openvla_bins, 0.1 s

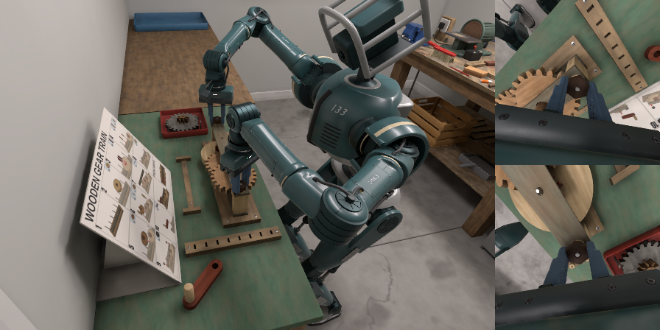R -107 -162 1085, -3 78 63, -100 -6 3, 29. L -18 53 827, -4 77 63, -62 48 -62, 29. Base. Camera 694, 4 -77 -63

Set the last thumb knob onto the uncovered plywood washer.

128 128 128 128 128 129 94 128 128 128 128 129 129 94 128 128 128
